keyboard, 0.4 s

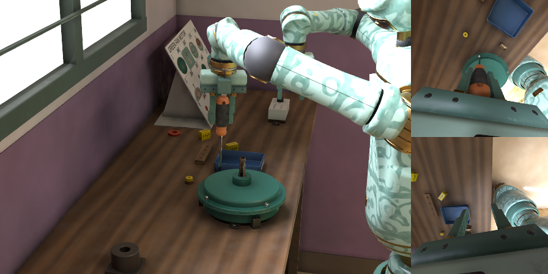R 251 610 1857, 0 100 0, 100 0 -4, 52. L 48 593 1612, -2 100 -2, 100 2 6, 33. Base. Camera 801, 0 37 93, 100 -1 0

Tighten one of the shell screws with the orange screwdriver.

L> a2 r1 i1 q51 j1 x10
